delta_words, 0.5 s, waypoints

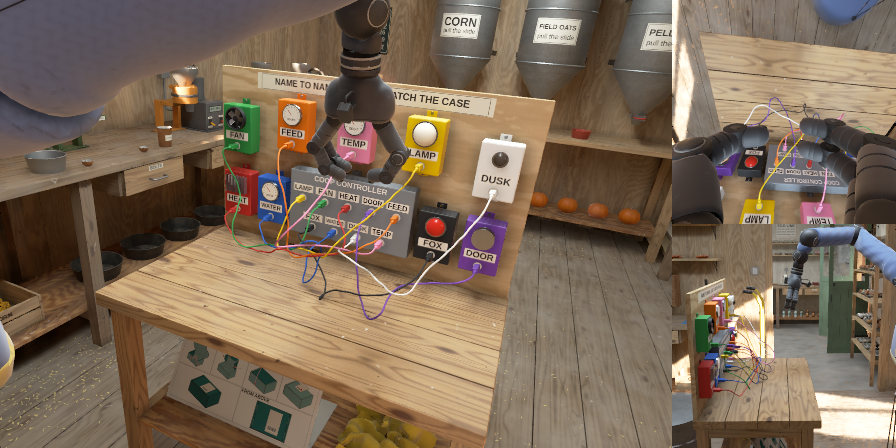R 53 208 742, 8 97 21, -93 -1 37, 34, tips 0 -29 158, 15 27 160, -15 27 160. Base. Camera 542, 3 37 93, 100 -8 0

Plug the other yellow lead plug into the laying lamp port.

done
